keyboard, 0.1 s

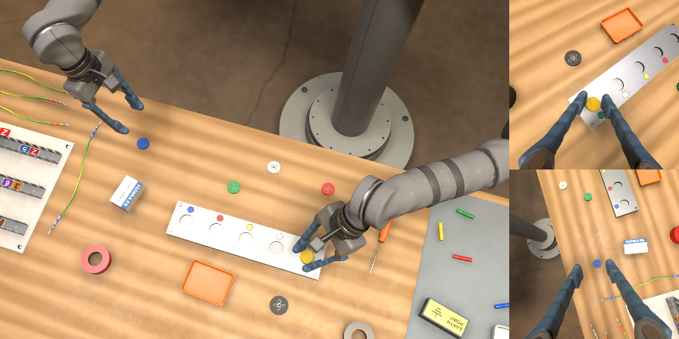R -285 1013 516, 33 93 -16, -44 0 -90, 48. L 100 1117 230, -43 88 -21, -44 0 90, 29. Camera 1147, -1 93 36, 100 1 0

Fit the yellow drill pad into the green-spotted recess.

L> z11
